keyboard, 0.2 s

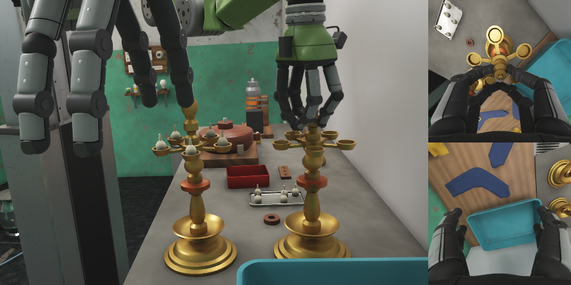R -70 50 288, 0 100 0, 31 0 95, 126, tips 18 -74 147, 18 74 147, -18 74 147, -18 -74 147. L 140 141 613, 0 100 -1, 54 -1 -84, 17, tips 19 17 145, 18 -16 145, -18 -4 145, -18 5 145. Base. Camera 391, -2 27 96, 100 6 0

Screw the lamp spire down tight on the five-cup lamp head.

L> a1 f1 w2 e5 x15 thumb 0 1 1 index 0 0 2
